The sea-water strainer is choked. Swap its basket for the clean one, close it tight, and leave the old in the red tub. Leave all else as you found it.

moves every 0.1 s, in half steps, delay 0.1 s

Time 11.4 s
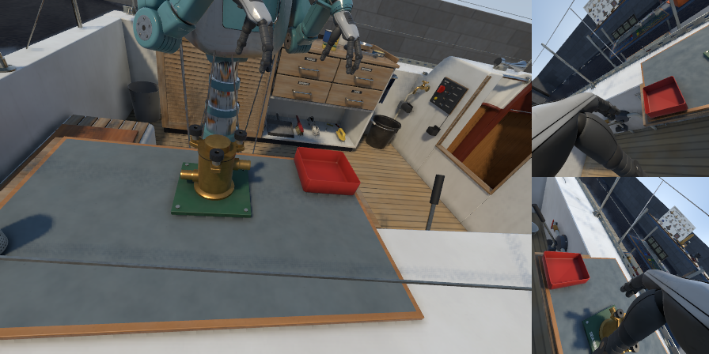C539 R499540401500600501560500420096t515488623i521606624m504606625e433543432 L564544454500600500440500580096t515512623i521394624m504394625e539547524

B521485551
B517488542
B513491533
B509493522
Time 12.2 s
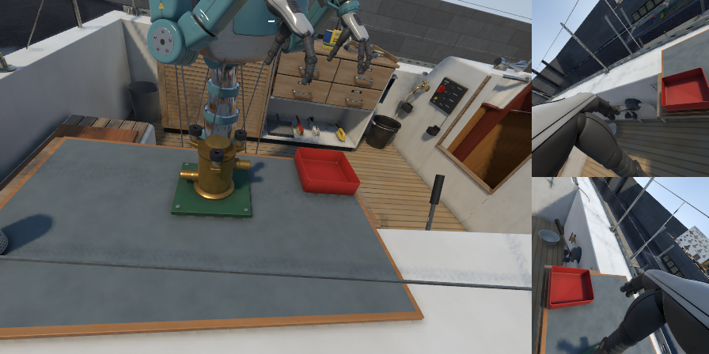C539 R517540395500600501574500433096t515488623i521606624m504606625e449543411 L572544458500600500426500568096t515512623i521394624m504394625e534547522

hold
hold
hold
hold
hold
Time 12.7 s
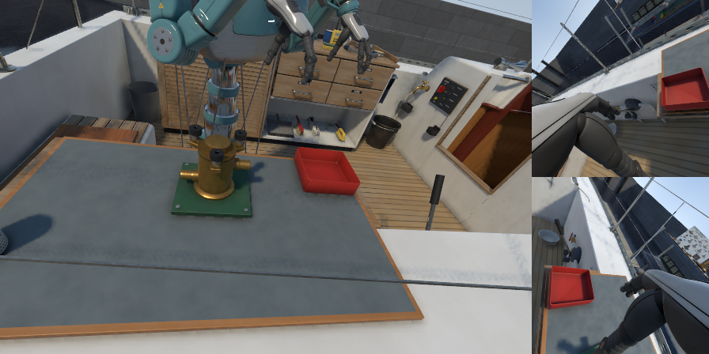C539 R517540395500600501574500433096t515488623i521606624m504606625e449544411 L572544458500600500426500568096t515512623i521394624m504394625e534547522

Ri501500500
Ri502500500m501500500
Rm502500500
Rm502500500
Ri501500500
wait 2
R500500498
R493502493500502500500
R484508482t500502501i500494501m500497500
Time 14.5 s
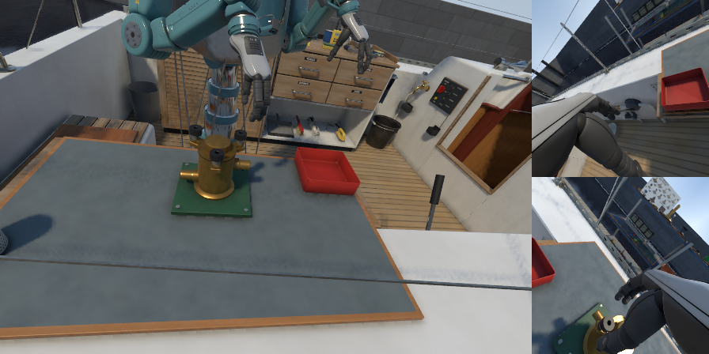C539 R498560373500600501530501405061t515504625i524578625m506583625e431546421 L572544458500600500426500568096t515512623i521394624m504394625e534547522

R493518491498516500500t500511500i500497500m500495500
Rt500501500i500499500m500499500
Rt501512499i499493499m500491498
Rt500502500i500499500m500498500
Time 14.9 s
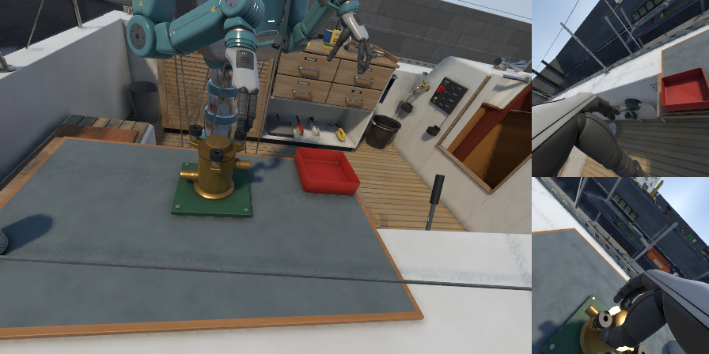C539 R496564370500600500514500401045t515515625i524574625m506576625e432546424 L572544458500600500426500568096t515512623i521394624m504394625e534547522

Rt500505500i500501500
R500502500
R502512500
R502524498
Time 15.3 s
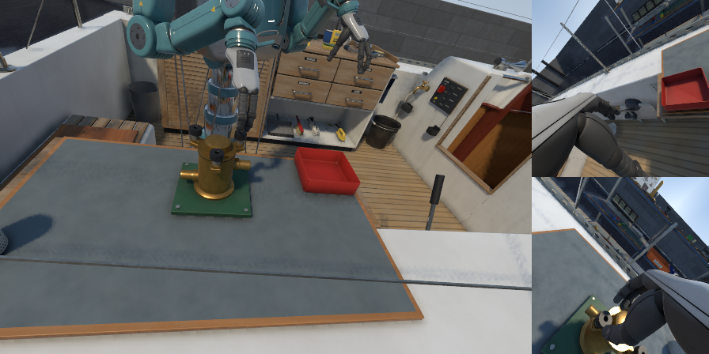C539 R496564370500600500515500401038t516520624i523573625m506573625e432546424 L572544458500600500426500568096t515512623i521394624m504394625e534547522

R502528498
R502526500t500502500i500498500m500497500
R500522500t500508500i500492500m500492500
R500518500t500503500i500497500m500498500
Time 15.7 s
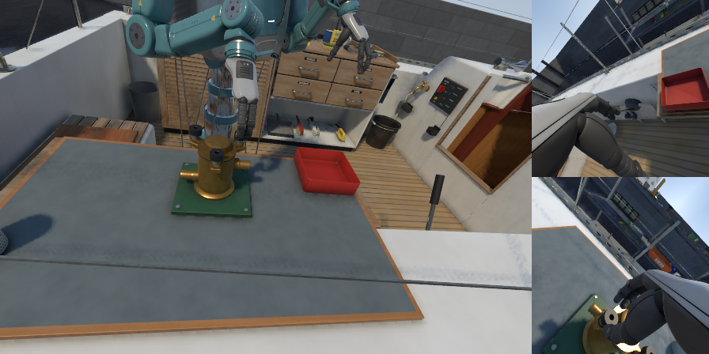C539 R496570370500600500515500401037t516521624i523573625m506573625e431546425 L572544458500600500426500568096t515512623i521394624m504394625e534547522

R500512500t500507499i500497500m500497499
Rt501515496i499494498m500494497
Rt502523493i499490497m500489496
Ri499491497
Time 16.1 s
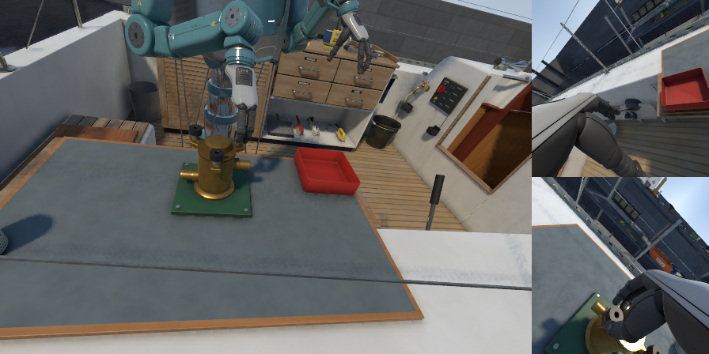C539 R496572370500600500515500401025t516527624i523567625m506567624e430546426 L572544458500600500426500568096t515512623i521394624m504394625e534547522

Rt502521494m500492498
hold
Ri499494499
Rt501520493
R501500494500492500500
R501500494500454500500e447484462
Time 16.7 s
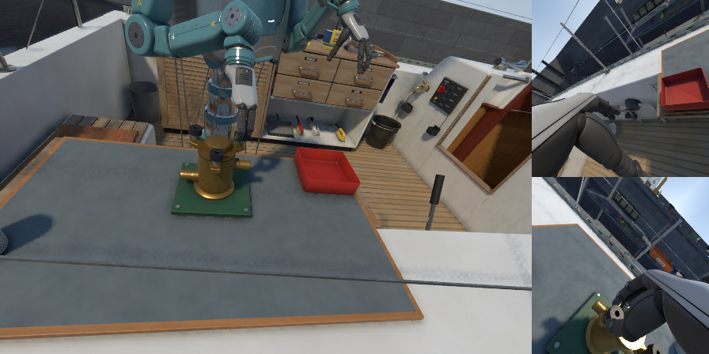C539 R496572371500600500515500401020t516529624i523563624m506564624e430546426 L572544458500600500426500568096t515512623i521394624m504394625e534547522

R499500494500412500500
R500500496500390500500
R501502496500386500500
R501502496500386500500
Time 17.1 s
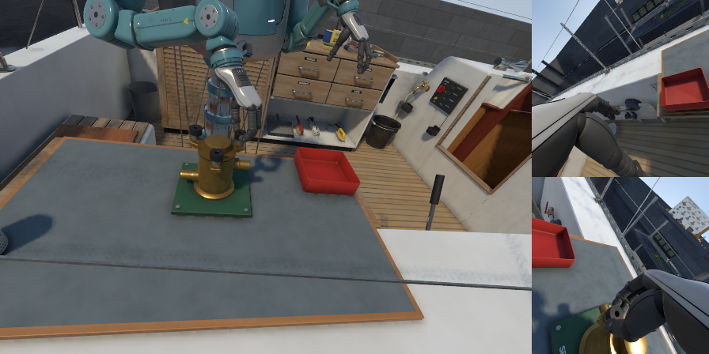C539 R496572371499600500571501430019t517529624i523563624m506564624e414539414 L571544458500600500426500568096t515512623i521394624m504394625e534547522

R501502496502386500500
R500502496502386500500e486412391
R499502494502386498500
R499502494502386498500e549472439
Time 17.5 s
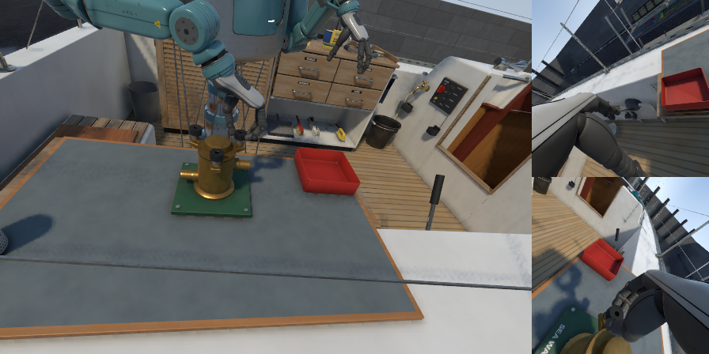C539 R496572371499600500600501505019t517529624i523564624m506564624e404521390 L571545458500600500426500568096t515512623i521394624m504394625e534547522

R501502496500386500500
R501502496500386500500
R501502496502384500500
R502502498502384500500t498518494i499492498
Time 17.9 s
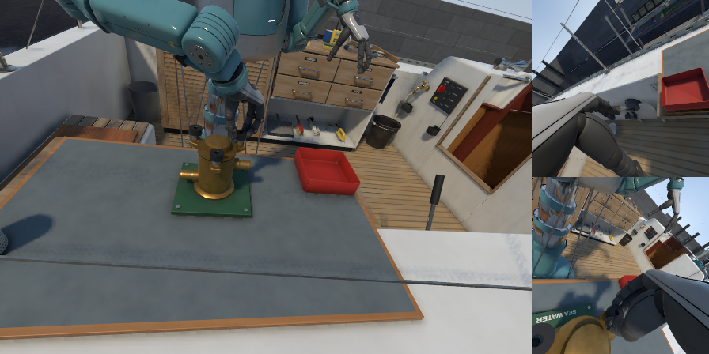C539 R496572370500600500563500577019t518530623i523565625m506564624e417518380 L572544458500600500426500568096t515512623i521394624m504394625e534546522

R502502498500392500500t498514496i499493498m500494498
R502500498500428502500t499505499i500498499m500498499
R502500498498470502500t500499500i500501500m500501500
R500502498498504500500t500499500i500501500
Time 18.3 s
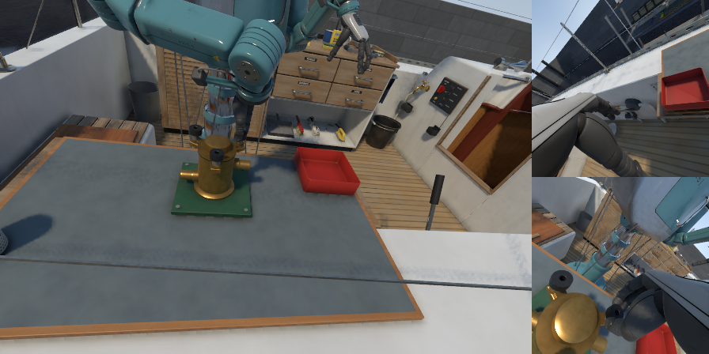C539 R496572370500600501506499600021t518530624i523566625m506566624e435517375 L572545458500600500426500568096t515512623i521394624m504394625e534547522

R500500500500530500500t500498500i500501500m500501500
R500500500500564500500t500498500i500502500m500502500
R500502500500592500500t500496500i499503500m500503500
R498500500500604498500t500497500i499503500m500502500
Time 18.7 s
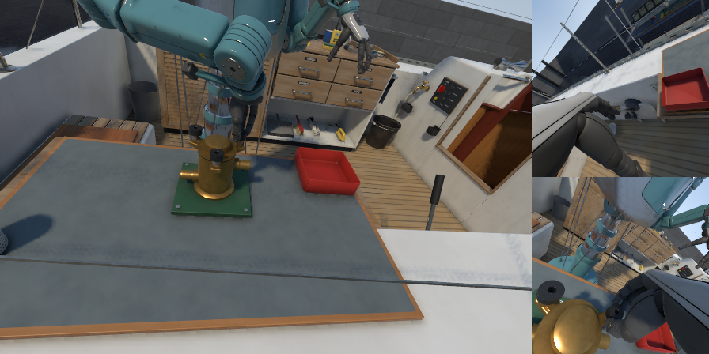C539 R496572370499600500538500593025t518528624i524568625m506568624e430518376 L572545458500600500426500568096t515512623i521394624m504394625e534547522

R498500500500606498500t500497500i500501500
R500500500500606498500t499498500m500501500
R500500500500606498500t498498501i501500501m500502501
R500498502500606498500t498498501e443508543
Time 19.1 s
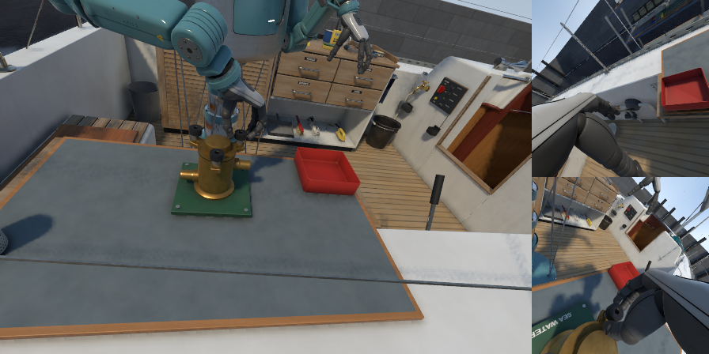C539 R496572370499600500592501539031t517524624i523570625m506570624e411517382 L572544458500600500426500568096t515512623i521394624m504394625e534547522

R502498504500606500500i500501500
R502500504500606500500e492566582
R502498500498606498500
R500500498498608498500
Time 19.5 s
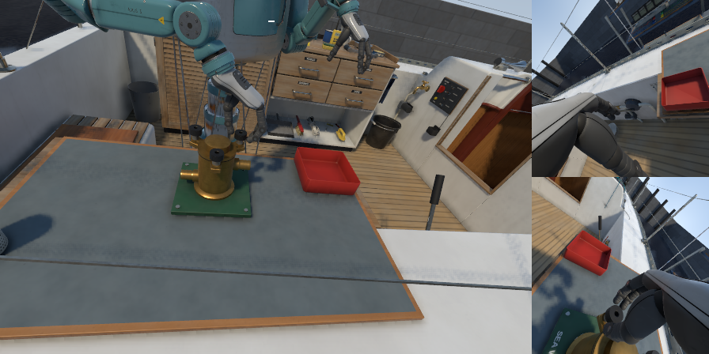C539 R496572371499600500593501463033t516522625i523571625m506571625e403523394 L572544458500600500426500568096t515512623i521394624m504394625e534547522

R500500498500608500500
R500502500500608500500
R500500502500602500500t500504500i500498500m500497500
R502500504500572502500t500506500i500496500m500495500
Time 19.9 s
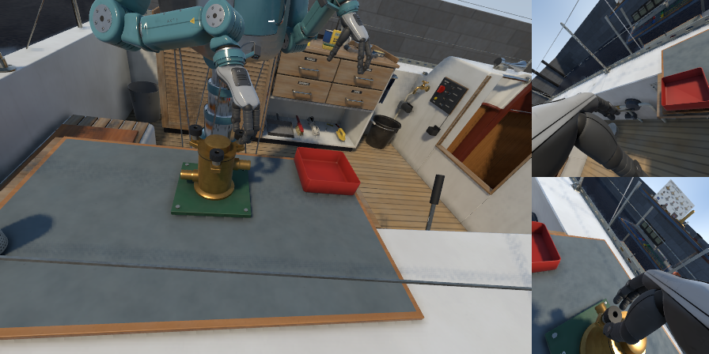C539 R496572370501600500540499408033t516522625i523571625m506571625e416541415 L572544458500600500426500568096t515512623i521394624m504394625e534547522

R502500504500538502500m500495500
R502502502500514502500t500500499i500496500m500495500
Rt501500499i500496500m500496500
Ri500496500m500497500
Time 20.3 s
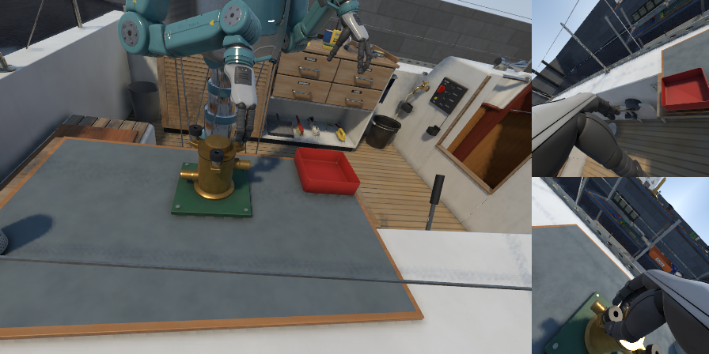C539 R496572370500600500514500401025t514525624i523566625m506565625e428545423 L572544458500600500426500568096t515512623i521394624m504394625e534547522

Rt501502500i500501500m500499500
R500500500500492500500t501509498i500499499m500497498
R500500500500454500500t501511498i500497499m500496498
R500502498500412502500i500497499m500496498
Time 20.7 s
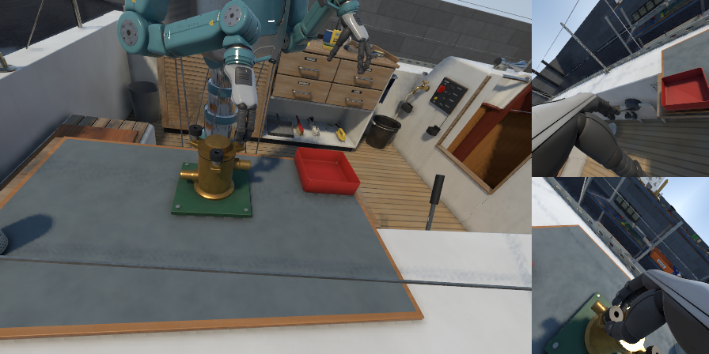C539 R496572370500600500521500402022t515526624i523564625m506563625e427545423 L572544458500600500426500568096t515512623i521394624m504394625e534547522

R500500498500390500500t501512497i499497499m500495498e396436406
R500500500502386500500t500514497i499496499m500494498
R500502500502384500500t500516496i499494499
R500502500502384500500t499518495i499493498m499493497
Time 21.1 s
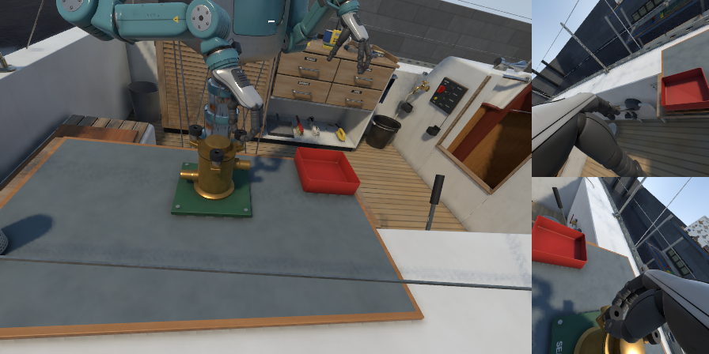C539 R496572371499600500584501446020t516528624i523564625m506562625e408533405 L572544458500600500426500568096t515512623i521394624m504394625e534547522

R500502500502388500500t500520494i499492498m499491497
R500502500502392500500t500520493i499491497m500491496e523420408
R498502496502392500500e546450430
R498502496502388500500
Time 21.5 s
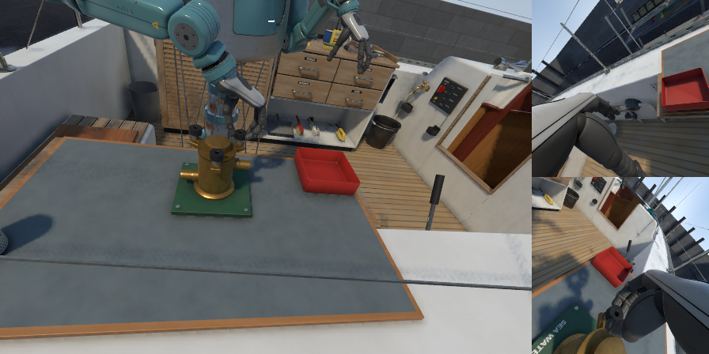C539 R496572371499600499597501524019t516529624i523564625m506562625e405513383 L572544458500600500426500568096t515512623i521394624m504394625e534547522

R500502498502386500500
R500502498502384500500
R500502498500384502500t499518494m499490496
R500500498500390502500t499515496i499492498m499492497
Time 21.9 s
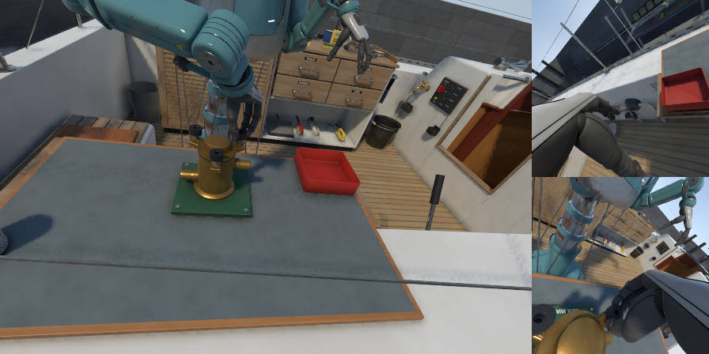C539 R496572370501600500547500588019t517530623i524565625m506563625e421514375 L572544458500600500426500568096t515512623i521394624m504394625e534547522

R500500498500424502500t499505499i500497499m500497499
R500500498500466502500t500499500i500501500m501500500
R500500498498502500500t500499500m501501500
R498500498498528500500t500498500i500501500m500501500
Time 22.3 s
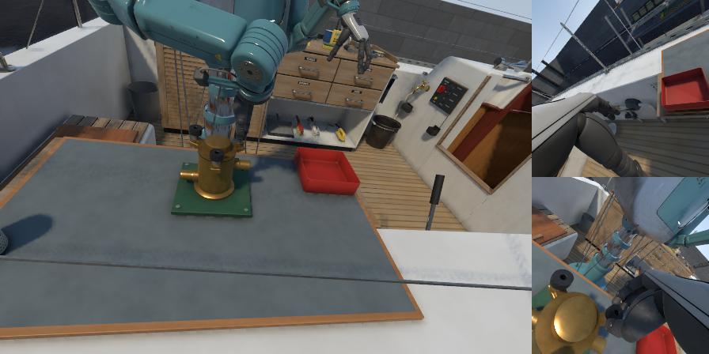C539 R496572370500600500505500600022t517528624i524566625m506564625e436515373 L572544458500600500426500568096t515512623i521394624m504394625e534547522

R498502498500560500500t500498500i500502500m500502500
R500502498500588500500t500496500i500504500m500503500
R500500500500604500500t500497500m500503499
R498500500500608500500i500501500
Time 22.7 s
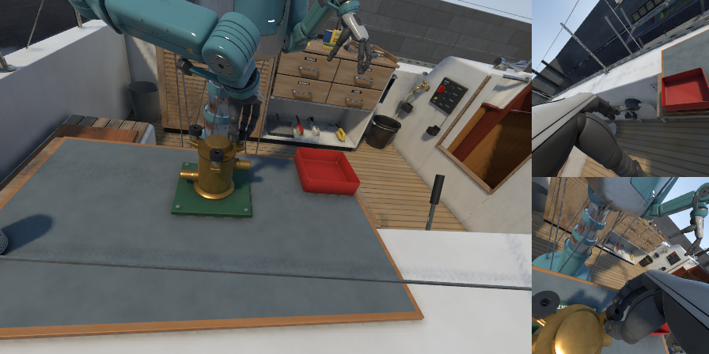C539 R496572370499600500553501585028t516525624i524570625m507568625e425515375 L572544458500600500426500568096t515512623i521394624m504394625e534547522

R500500500500606498500m500503500
R500500502500602498500t499499500i499500500
R502498504500600498500i500501500e443512543
R502498504500600498500t499498500e460548565
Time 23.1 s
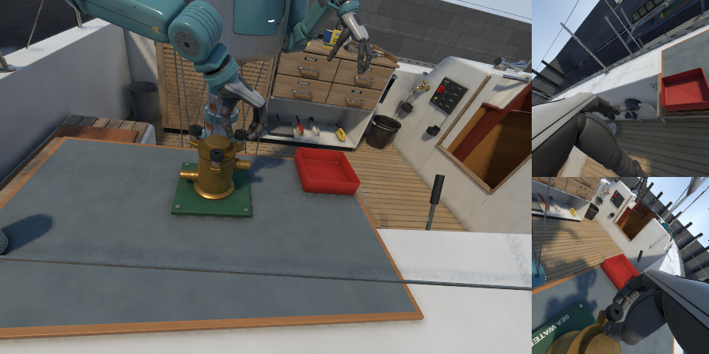C539 R496572370499600500597501525031t516524624i524570625m507571625e408511379 L572544458500600500426500568096t515512623i521394624m504394625e534547522

R500500502500604498500
R500500500498606498500e505584592
R500500498498608498500t500500501
R500500498500608500500
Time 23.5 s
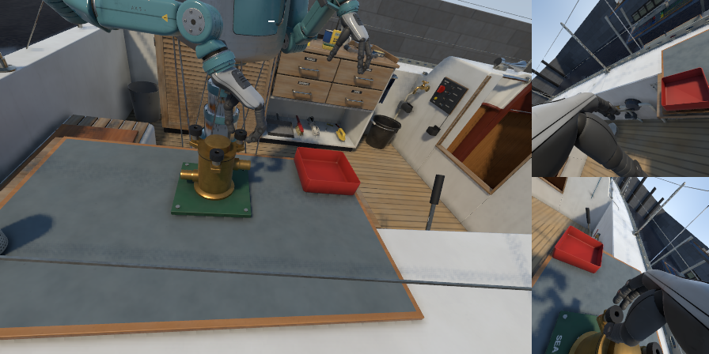C539 R496572370500600500587500451034t515522624i524571625m507571625e403524395 L572544458500600500426500568096t515512623i521394624m504394625e534547522

R500500500500608500500
R500500500500608500500t500501500
R502498502500582502500t500505500i500496500m500496500
R502500504500546502500
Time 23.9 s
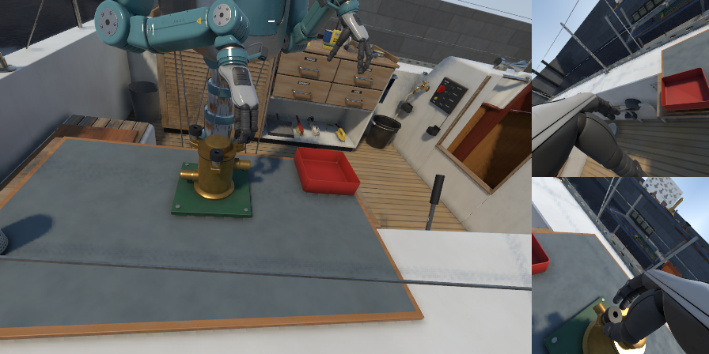C539 R496572370501600500528500404033t515523625i524571625m507571625e419542416 L572544458500600500426500568096t515512623i521394624m504394625e534547522

R500502504498520502500t500501500i500496500m500496500
Ri500496500m500496500
Ri500496500m500496500
R502500500t500501499i500498500m500499500
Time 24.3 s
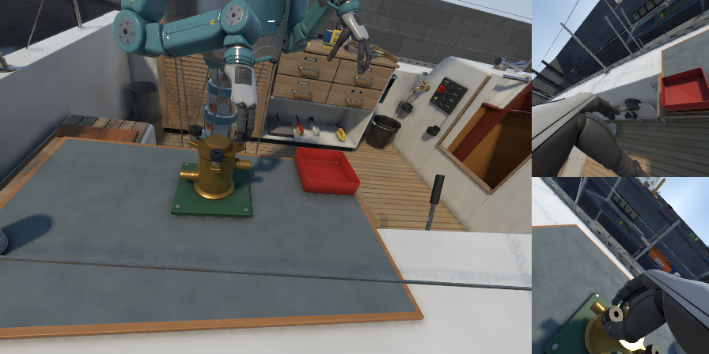C539 R496572370500600499514499401026t515525625i524565625m507565625e426545420 L572544458500600500426500568096t515512623i521394624m504394625e534547522

Rt500509498i499498499m500498499
Rt501517496i499495499m499495498
Rt502522494i499493498m499492497
R500500498t502522493i499492497m499491496
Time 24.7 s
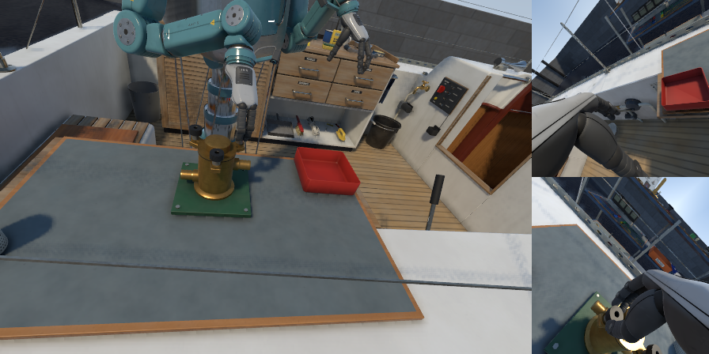C539 R496572371500600500515500401020t515528624i524563625m506564625e427545420 L572544458500600500426500568096t515512623i521394624m504394625e534547522

Rt502522493m500491496
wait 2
R500500498500486500500
R500500496500444500500
R500502496500406500500e404448427
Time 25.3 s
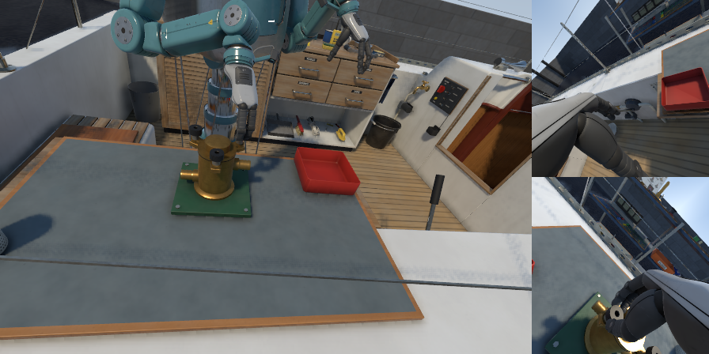C539 R496572371500600500523500403019t515529624i524562624m506563624e425544419 L572544458500600500426500568096t515512623i521394624m504394625e534547522

R500502496500388500500
R500502498502386500500
R500502498502386500500
R500502498502386500500
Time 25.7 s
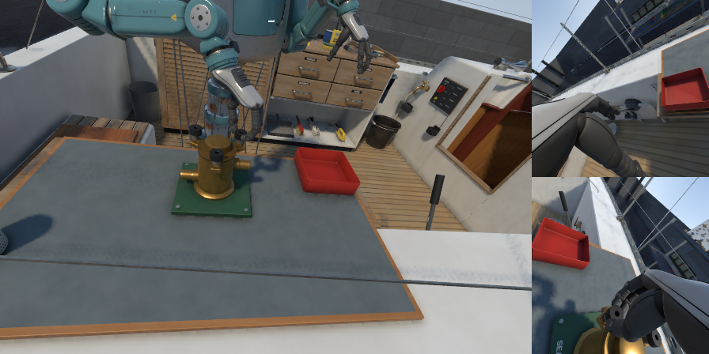C539 R496572371499600500586501449019t516529624i524562624m506563624e406530401 L572544458500600500426500568096t515512623i521394624m504394625e534547522

R500502500502390500500
R500502498500396500500e528424418
R500502496500398500500
R500502496502396500500
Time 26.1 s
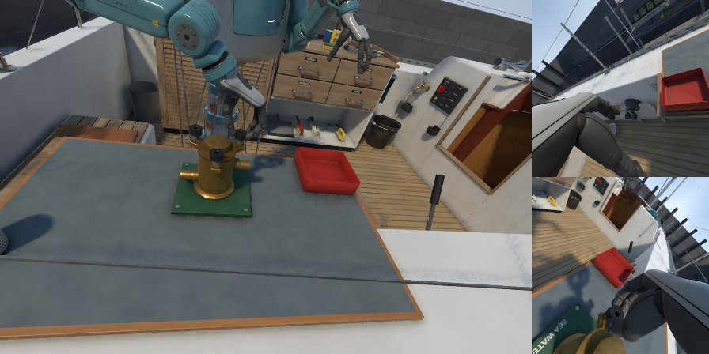C539 R496572371499600499597501526019t516529624i524563624m506563624e405510381 L572544458500600500426500568096t515512623i521394624m504394625e534547522

R500502496502392500500t499520493i498491497
R500502498502388500500
R500502498502386500500
R502502498500388500500t499517495i498491498m500492498
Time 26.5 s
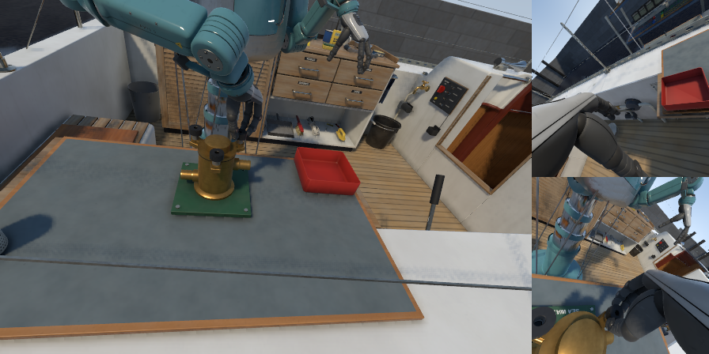C539 R496572371500600500549500587019t516530624i524564624m506564624e421513375 L572544458500600500426500568096t515512623i521394624m504394625e534547522

R502502498500420500500t500507498i499496499m500496499
R502502498500460502500t501500500i501500500m500500499
R500502498500498502500t500499500i500501500m500501500
R500500500498526500500t500498500i500501500m500502500
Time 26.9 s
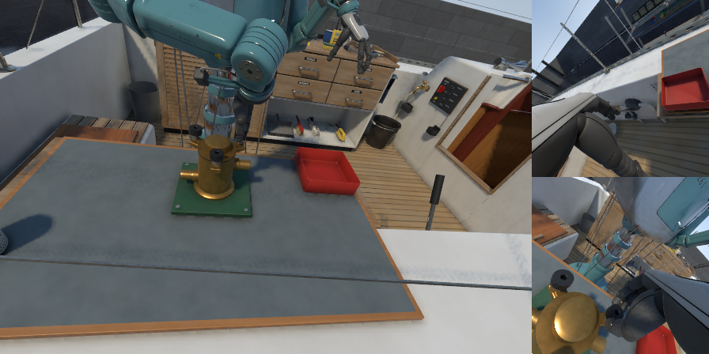C539 R496572370500600500505500600021t517529624i524565625m506565624e435514372 L572544458500600500426500568096t515512623i521394624m504394625e534547522

R498500500498558500500t499498500i500502500m500502500
R500502500500586500500t500496500i500503500m500503500
R500502500500602498500i500503500m500502500
R500500500500606498500t500497500e405476518
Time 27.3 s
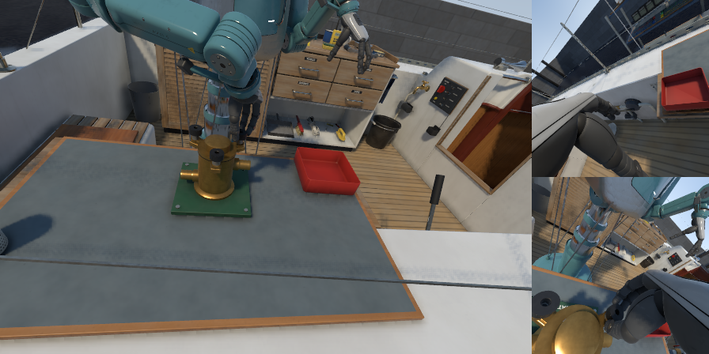C539 R496572370499600500551501586027t516526624i524568625m506568624e426514374 L572544458500600500426500568096t515512623i521394624m504394625e534547522

R500498500500606498500t499498500m500502500
R500500500500602498500t499498500i500501500
R500500504500600498500m500502501e442508539
R502498504500600498500i500501501e459560574
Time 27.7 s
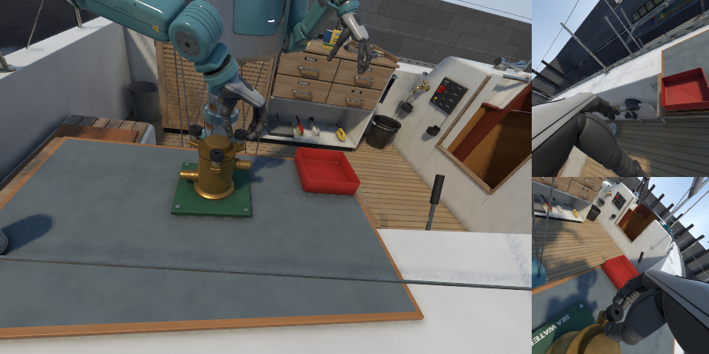C539 R496572370499600500596501526032t516523624i524570625m506570625e408509378 L572544458500600500426500568096t515512623i521394624m504394625e534547522

R502500502500602498500e479588593
R500500498500606500500
R500500496498608500500
R500500498498610500500
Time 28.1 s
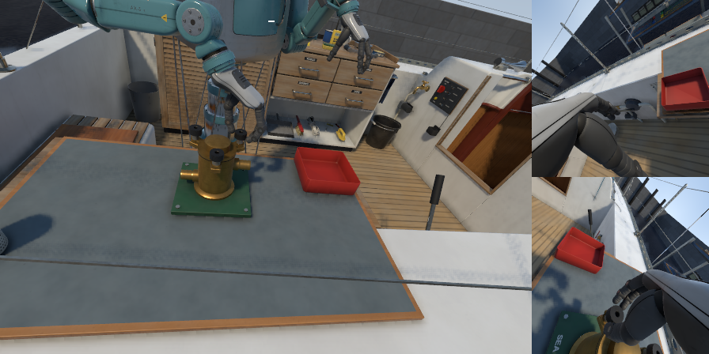C539 R496572371500600501588501453033t516523624i524571626m506571625e403524395 L572544458500600500426500568096t515512623i521394624m504394625e534547522

R500500500498610500500
R500498502500608500500t500499501i499498500m500499500
R500500502500584500500t500504501i499493500m500495500
R502500504500550502500
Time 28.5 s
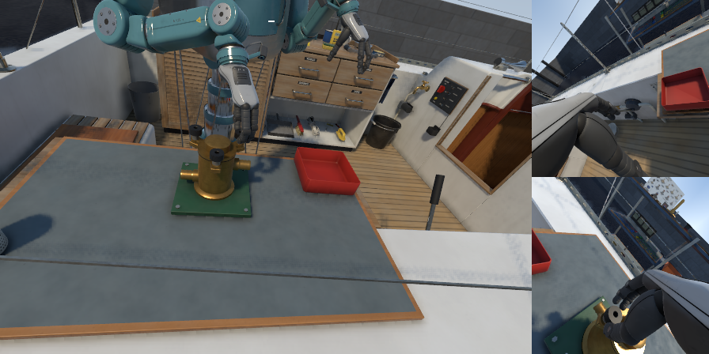C539 R496572370501600500530500404033t515522624i524570626m506571625e419541415 L572544458500600500426500568096t515512623i521394624m504394625e534547522

R502500504500522502500t500506500i500494500m500495500
Rt500502500i500498500
R500502500t500508498i500496499m500497499
Rt501517495i499492497m500494497
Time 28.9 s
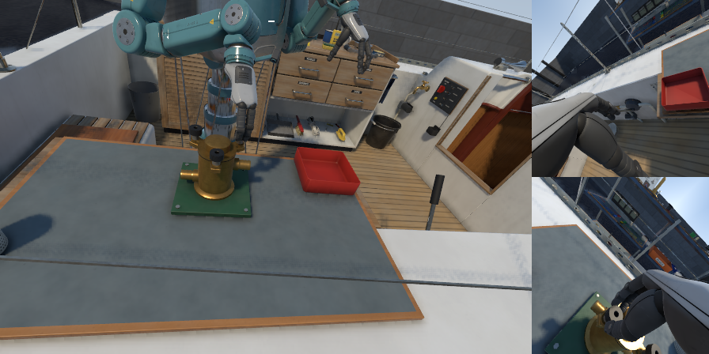C539 R496572370501600500514500401023t515526625i524564626m506565625e426545420 L572544458500600500426500568096t515512623i521394624m504394625e534547522

Rt502524492i498488496m500491496
hold
R502500498500490502500t503523493i498487496m500491497
R502500498500448502500
R500502498500408500500t503523492
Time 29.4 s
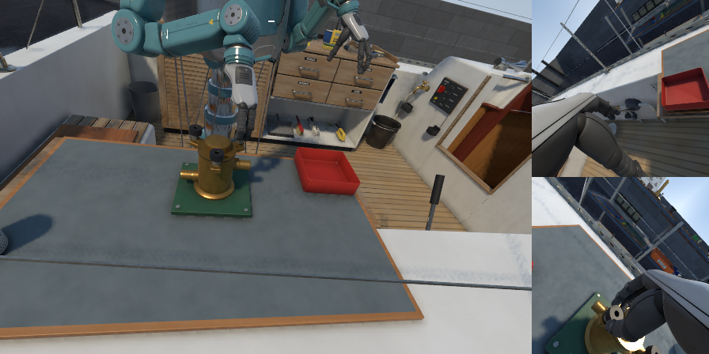C539 R496572371499600500522500402020t515528624i523563625m506563624e426544419 L572544458500600500426500568096t515512623i521394624m504394625e534547522

R500502498500390500500
R500502500502386500500t502522493i499489496m499494497
R502502502502384500500t502521494m499494498
R500502502502386500500t502520494m500495498
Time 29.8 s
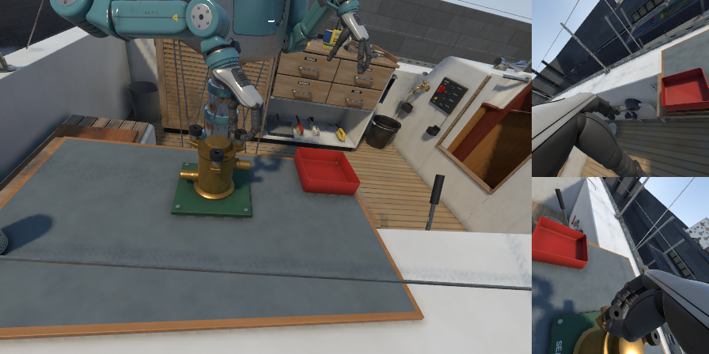C539 R496572371499600500585501448019t516528624i524563625m506562624e407531403 L572544458500600500426500568096t515512623i521394624m504394625e534547522

R500502502502390500500i498490497e497398396
R500502500502394500500e523414408
R498504496502398500500
R498502496502398500500
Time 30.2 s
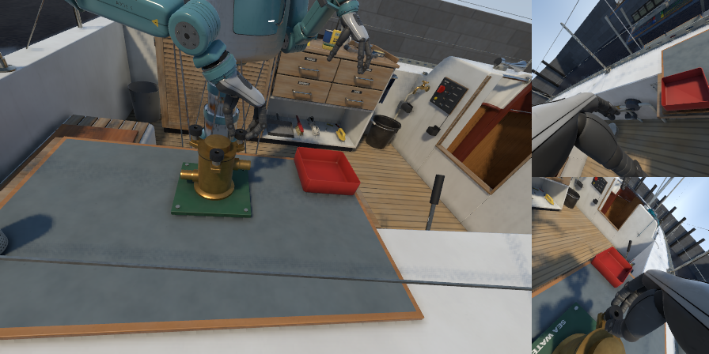C539 R496572370499600499597501524020t516528624i524563625m506563624e405511381 L572545458500600500426500568096t515512623i521394624m504394625e534547522

R498502498502392500500i498488496
R500502500502388502500
R500502500500386502500
R498502500500386502500t500517495
